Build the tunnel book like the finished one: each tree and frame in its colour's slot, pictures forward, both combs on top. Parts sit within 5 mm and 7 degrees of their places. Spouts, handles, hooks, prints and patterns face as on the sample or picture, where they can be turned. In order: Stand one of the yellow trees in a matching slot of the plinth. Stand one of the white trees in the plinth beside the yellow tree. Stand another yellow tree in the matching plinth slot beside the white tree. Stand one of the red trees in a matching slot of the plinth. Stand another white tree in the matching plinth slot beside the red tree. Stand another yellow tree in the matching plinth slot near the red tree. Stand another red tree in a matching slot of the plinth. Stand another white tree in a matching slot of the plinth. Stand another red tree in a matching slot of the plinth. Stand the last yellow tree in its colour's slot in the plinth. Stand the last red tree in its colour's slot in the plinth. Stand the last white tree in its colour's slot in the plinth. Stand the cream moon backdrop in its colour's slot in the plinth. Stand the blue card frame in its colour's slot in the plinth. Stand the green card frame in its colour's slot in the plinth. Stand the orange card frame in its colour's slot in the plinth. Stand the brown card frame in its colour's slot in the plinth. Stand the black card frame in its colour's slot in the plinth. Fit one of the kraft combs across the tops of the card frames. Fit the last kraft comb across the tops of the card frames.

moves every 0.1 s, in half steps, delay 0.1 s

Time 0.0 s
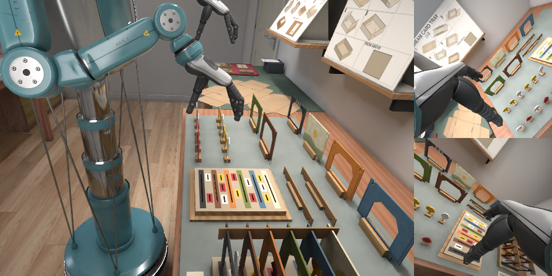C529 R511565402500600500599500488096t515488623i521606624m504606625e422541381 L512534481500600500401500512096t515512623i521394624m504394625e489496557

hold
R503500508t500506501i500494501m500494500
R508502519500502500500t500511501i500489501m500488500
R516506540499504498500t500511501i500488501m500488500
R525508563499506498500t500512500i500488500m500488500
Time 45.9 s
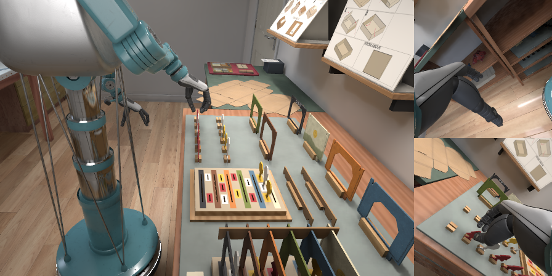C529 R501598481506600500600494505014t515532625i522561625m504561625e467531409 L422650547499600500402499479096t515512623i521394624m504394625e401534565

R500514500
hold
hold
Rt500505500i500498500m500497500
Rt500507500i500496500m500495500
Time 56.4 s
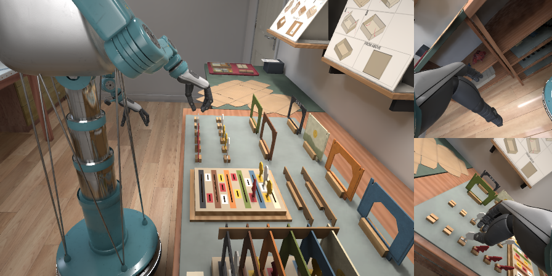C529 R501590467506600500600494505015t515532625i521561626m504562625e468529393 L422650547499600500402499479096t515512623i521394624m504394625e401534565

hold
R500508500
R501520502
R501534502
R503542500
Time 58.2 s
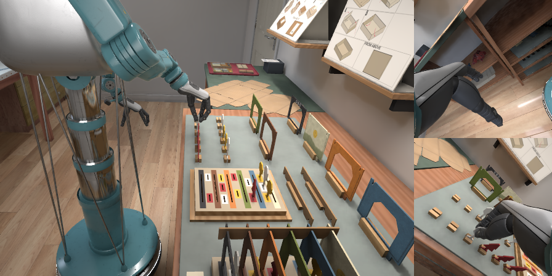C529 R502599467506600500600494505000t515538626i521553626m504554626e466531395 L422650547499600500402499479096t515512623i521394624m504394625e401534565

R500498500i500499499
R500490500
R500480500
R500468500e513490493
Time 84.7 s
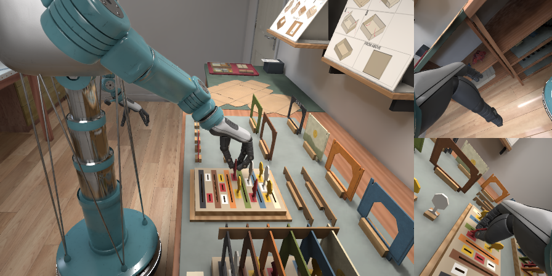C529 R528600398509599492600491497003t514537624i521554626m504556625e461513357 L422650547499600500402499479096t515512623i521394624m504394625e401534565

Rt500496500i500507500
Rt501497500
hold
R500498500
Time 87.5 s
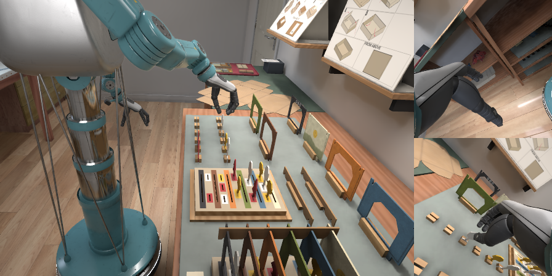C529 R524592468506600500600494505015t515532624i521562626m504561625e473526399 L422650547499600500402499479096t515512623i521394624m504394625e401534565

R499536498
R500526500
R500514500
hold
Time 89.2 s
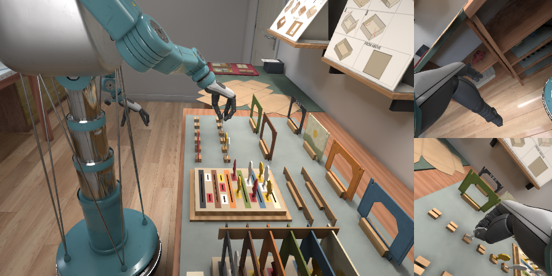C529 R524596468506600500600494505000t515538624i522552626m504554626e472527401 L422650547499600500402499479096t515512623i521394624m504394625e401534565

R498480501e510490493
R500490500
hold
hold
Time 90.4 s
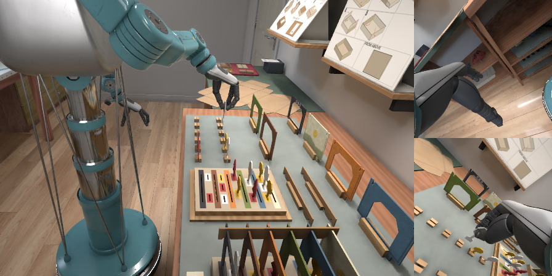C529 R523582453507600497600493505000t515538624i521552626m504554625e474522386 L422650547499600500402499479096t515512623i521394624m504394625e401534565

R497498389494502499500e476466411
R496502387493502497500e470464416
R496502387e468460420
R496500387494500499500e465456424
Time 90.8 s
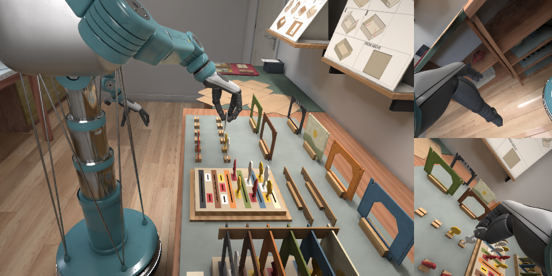C529 R523581428509599493600491504000t515538624i521552626m504554625e469515367 L422650547499600500402499479096t515512623i521394624m504394625e401534565

R496500387494500499500e464454430
R496500387493502497500e463452438
R496502387493502497500e463452445
R496508387494502499500e464454452
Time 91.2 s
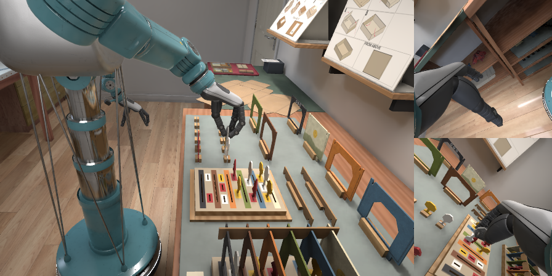C529 R522581404510599489599490504000t515538624i521552626m504554625e461505352 L422650547499600500402499479096t515512623i521394624m504394625e401534565

R497516392494502499500e468460462
R497532406
R497550424496500498500
R499548454
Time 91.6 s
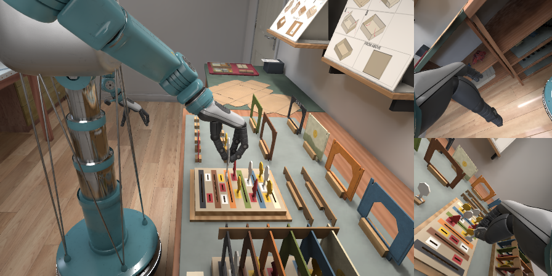C529 R521586382511598486599489503000t515538624i521552626m504554625e455497343 L422650547499600500402499479096t515512623i521394624m504394625e401534565

R500536483
R500520497
hold
R498500501
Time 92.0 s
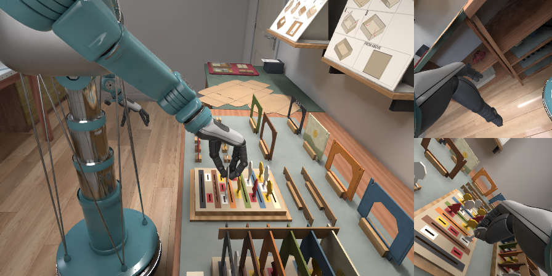C529 R521593378511598485599489503000t515538624i521552626m504554625e453500344 L422650547499600500402499479096t515512623i521394624m504394625e401534565

hold
hold
R498498501
R498496501498500501500
hold
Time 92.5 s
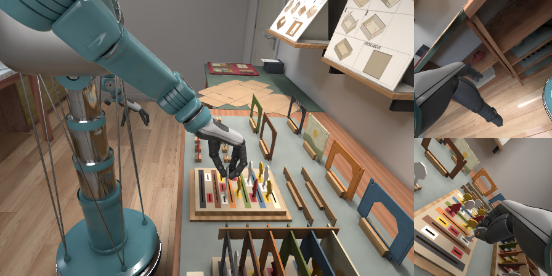C529 R521592378511598485599489503000t515538624i521552626m504554625e453500344 L422650547499600500402499479096t515512623i521394624m504394625e401534565

hold
hold
R500506500
R500512500
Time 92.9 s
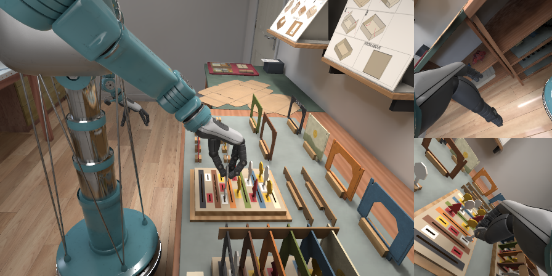C529 R521592378511598484599489503000t515538624i521552626m504554625e453499344 L422650547499600500402499479096t515512623i521394624m504394625e401534565

R500512500
R500510500
R500508503
R500506503503498500500
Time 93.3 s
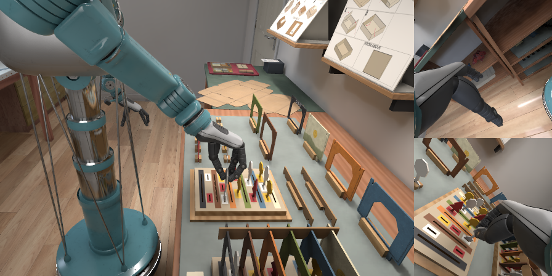C529 R521595378511598484599489503000t515538624i521552626m504554625e454501345 L422650547499600500402499479096t515512623i521394624m504394625e401534565

R499504496510498500500
R501504487517500500500
R501502487513500501500
R499500496506500501500
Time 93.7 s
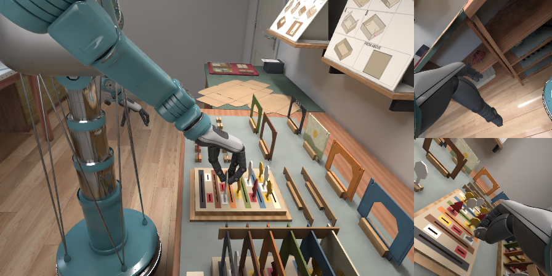C529 R521596377511599492599489503000t515538624i521552626m504554625e453500344 L422650547499600500402499479096t515512623i521394624m504394625e401534565

hold
hold
R500506497503502500500
R501512494507502500500
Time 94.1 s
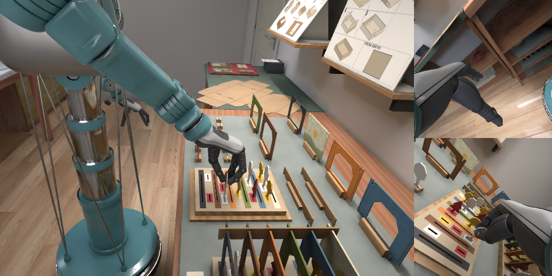C529 R521596377510599494599490503000t515538624i521552626m504554625e452500344 L422650547499600500402499479096t515512623i521394624m504394625e401534565

R500514493510502500500
R499512496510502500500t501502500m501500500
R500506497t500501500i500499500m501500500
Rt500499500i500501500m500501500
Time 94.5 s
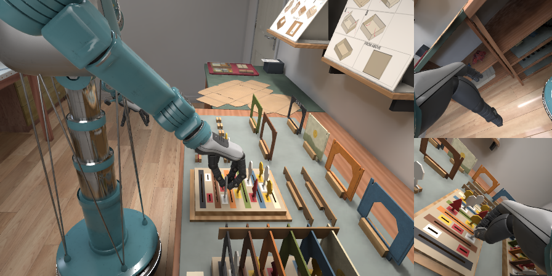C529 R521598376510599500599490501000t515538624i521552626m504554625e452501344 L422650547499600500402499479096t515512623i521394624m504394625e401534565

Rt500499500i500502500
Rt500498500i500502500m499502500
Rt500497500i500503500m500503500
Rt500494500i500507500m500506500
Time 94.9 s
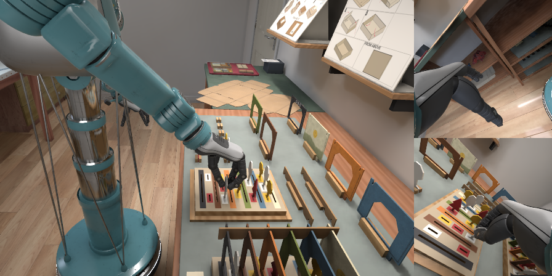C529 R521598376510599500599490501003t515536624i521554626m504555625e452501344 L422650547499600500402499479096t515512623i521394624m504394625e401534565

Rt500496500i500508500m500506500
Rt500498500
Ri500503500
R500498500
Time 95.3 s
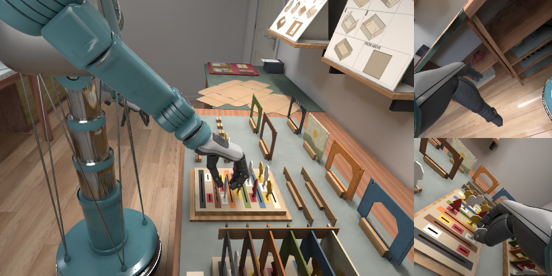C529 R521598376510599500599490501014t515532624i521562626m504561625e452501344 L422650547499600500402499479096t515512623i521394624m504394625e401534565

R500488503
R499476508
R490464531
R483460556
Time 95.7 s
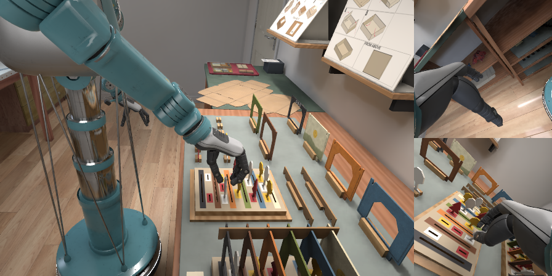C529 R520595378510599500599490501015t515532624i521562626m504562625e451500343 L422650547499600500402499479096t515512623i521394624m504394625e401534565

R478468579500498503500
R474480595e519516516
R472490601501498502500
R473496603501498502500
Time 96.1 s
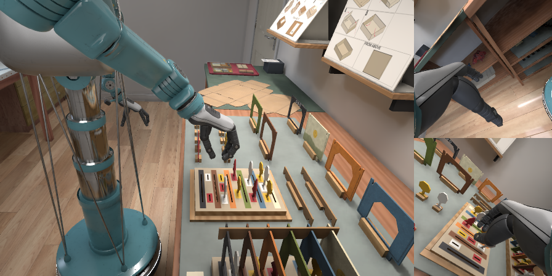C529 R515589395509600500600491501015t515532624i521562626m504562625e453500344 L422650547499600500402499479096t515512623i521394624m504394625e401534565

R470500603500496503500
R472500601
R472502601500498503500e523552553
R472504601e525550559
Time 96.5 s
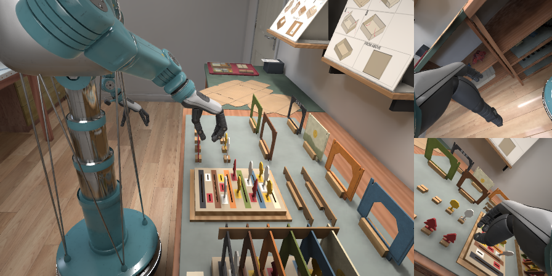C529 R509589417508600500600492503015t515532624i521562626m504562625e457510352 L422650547499600500402499479096t515512623i521394624m504394625e401534565

R474506595501498502500
R478508582
R483512556500498500500
R490514531
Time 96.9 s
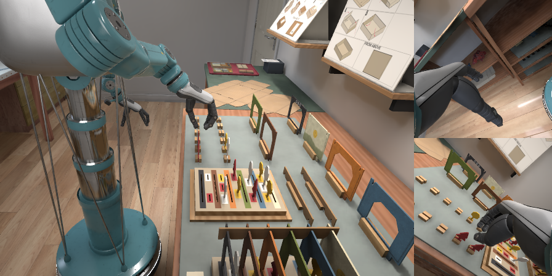C529 R504590436507600500600493504015t515532624i521562626m504562625e461520365 L422650547499600500402499479096t515512623i521394624m504394625e401534565

R497510512
R501504504501500502500
hold
hold
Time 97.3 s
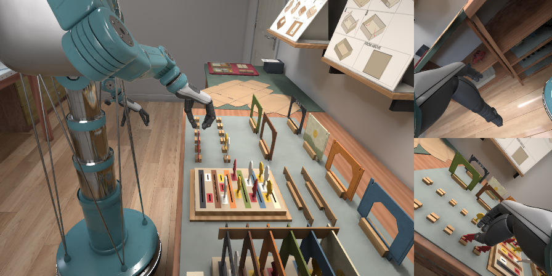C529 R503592439506600500600494505015t515532624i521562626m504562625e461523368 L422650547499600500402499479096t515512623i521394624m504394625e401534565

R500508500
R500520500
R500536500
R500544500
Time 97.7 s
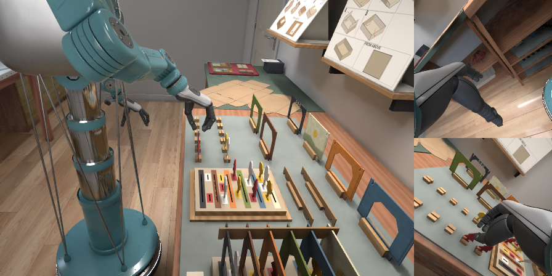C529 R503595439506600501600494505015t515532624i521562626m504562625e460524369 L422650547499600500402499479096t515512623i521394624m504394625e401534565

R498540501
R500528500
R500514500
hold
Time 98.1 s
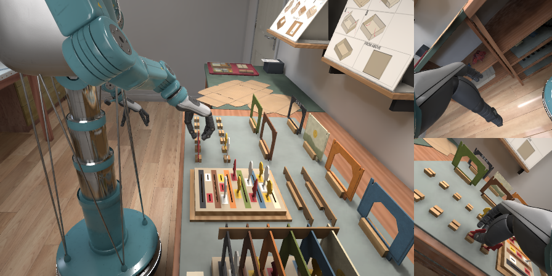C529 R503602439506600500600494505015t515532624i521562626m504562625e459526371 L422650547499600500402499479096t515512623i521394624m504394625e401534565

hold
Rt500504500i500495499m500497500
Rt500506500i500493499m500495500
hold
Rt500505500i500495500m500495500
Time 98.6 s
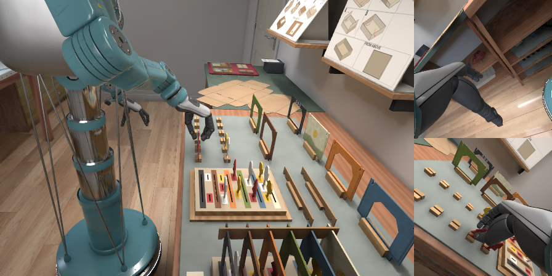C529 R503602439506600501600494505009t515535625i521558625m504559625e459527371 L422650547499600500402499479096t515512623i521394624m504394625e401534565

Rt500505500i500496500m500495500
Rt500505500i500496500m500495500
Rt500501500i500499500m501500500
Rt501503498i500498499m500500499
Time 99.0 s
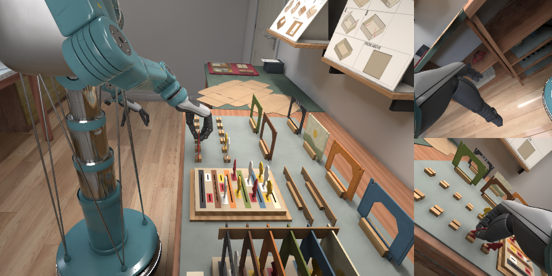C529 R503602439506600501600494505000t515539625i521554626m504554626e459527371 L422650547499600500402499479096t515512623i521394624m504394625e401534565

R500500500i500499499
R500494500e509494499
R500486500t500503499
R500474500
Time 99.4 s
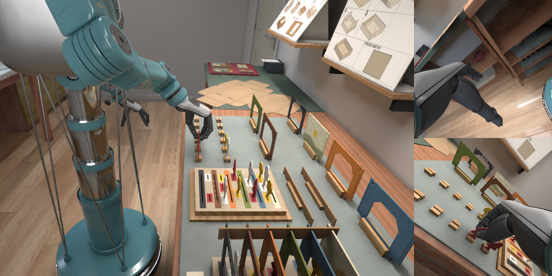C529 R503602439506600501600494505001t515539624i521554625m504555625e459526371 L422650547499600500402499479096t515512623i521394624m504394625e401534565

R500468500
R500472500
R500482500
R500490500
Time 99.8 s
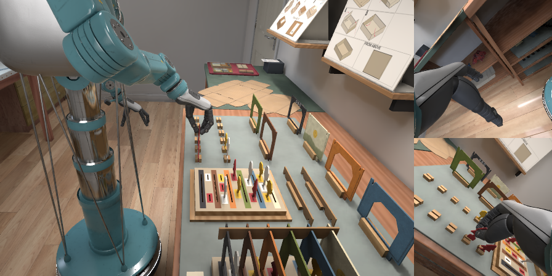C529 R503596439506600501600494505001t515539624i521554625m504555625e460524369 L422650547499600500402499479096t515512623i521394624m504394625e401534565

hold
hold
hold
R500486500
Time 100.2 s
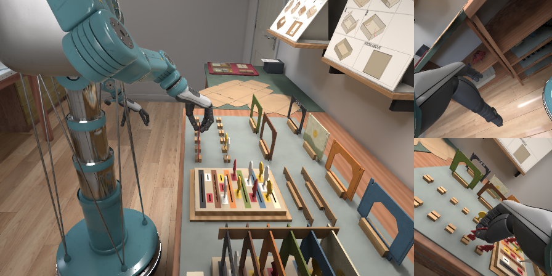C529 R503595439506600501600494505001t515539624i521554625m504555625e460524369 L422650547499600500402499479096t515512623i521394624m504394625e401534565

R502468499
R506442488
R510426473
R518434443494498499500e507448448
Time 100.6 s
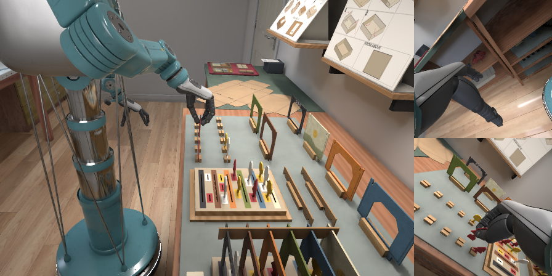C529 R504586437506600501600494505001t515539624i521554625m504555625e461521366 L422650547499600500402499479096t515512623i521394624m504394625e401534565

R528456416490500497500e500438441
R532480401490500497500e489438439
R535494394492500499500
R534500392492502499500
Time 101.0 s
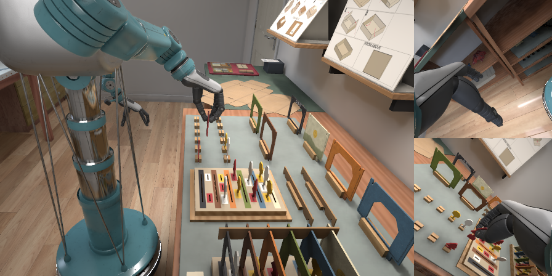C529 R510578419508600495600492506001t515539624i521554625m504555625e461509355 L422650547499600500402499479096t515512623i521394624m504394625e401534565

R535502394490502497500
R536516398490500497500
R533534405490500497500
R523560432
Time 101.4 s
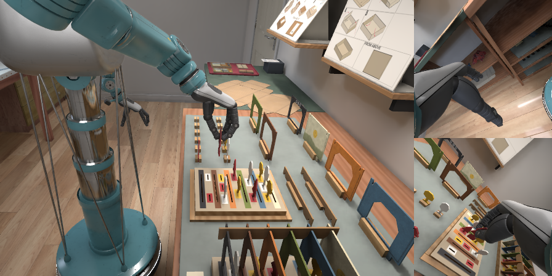C529 R517580396510599488599491506001t515539624i521554625m504555625e456499345 L422650547499600500402499479096t515512623i521394624m504394625e401534565

R512576462
R504566485
R502544496e506520515
R500522500
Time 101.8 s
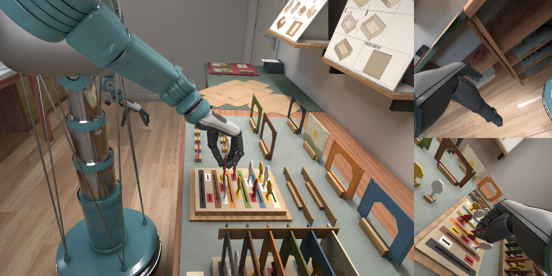C529 R520593389510599487599491506001t515539624i521554625m504555625e455503347 L422650547499600500402499479096t515512623i521394624m504394625e401534565

hold
hold
hold
R500502500
R500508500
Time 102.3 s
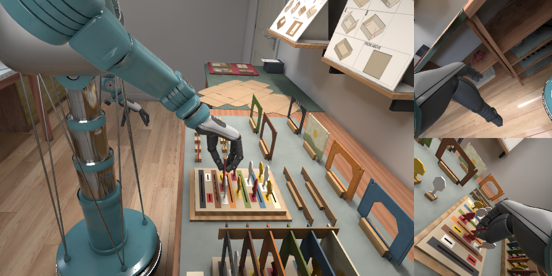C529 R520595389510599487599490506001t515539624i521554625m504555625e456504348 L422650547499600500402499479096t515512623i521394624m504394625e401534564

R500510500
R500510500
R500508503
R498506504
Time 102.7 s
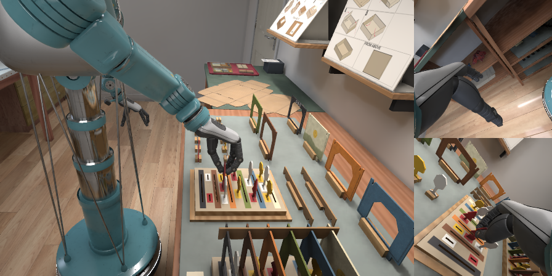C529 R520597389510599487599490506001t515539624i521554625m504555625e456506349 L422650547499600500402499479096t515512623i521394624m504394625e401534564

R500504497510500500500
R500504490517500500500
R500502490513500501500
hold
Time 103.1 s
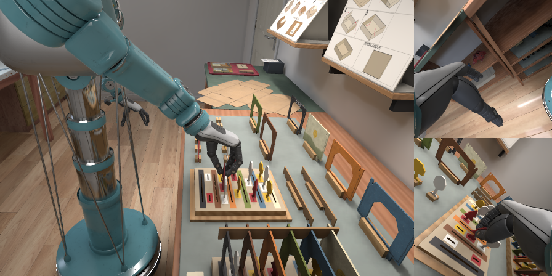C529 R520598388510599494599490505001t515539624i521554625m504555625e455505348 L422650547499600500402499479096t515512623i521394624m504394625e401534564

R500500500
R500500500
hold
R500506497504500499500
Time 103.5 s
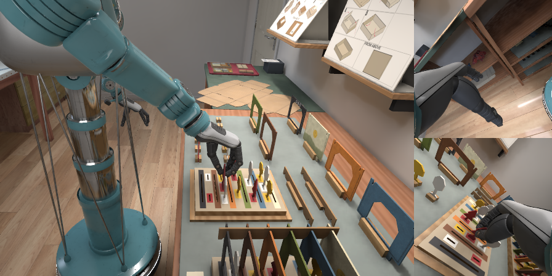C529 R520598388510599495599490505001t515539624i521554625m504555625e454505347 L422650547499600500402499479096t515512623i521394624m504394625e401534564

R501512494508500501500
R500514493510500500500
R500512493509500499500t500502500
Rt500501500i500499500
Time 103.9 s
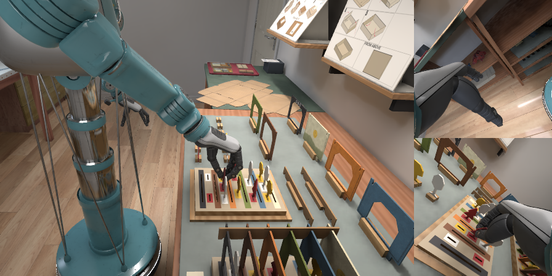C529 R520600387510600501599490504001t515539624i521554625m504555625e453505347 L422650547499600500402499479096t515512623i521394624m504394625e401534564

R500502500503500500500t500499500i500501500m500501500
Ri500502500m500502500
Rt500498500i500503500m500503500
Rt500497500i500503500m500503500
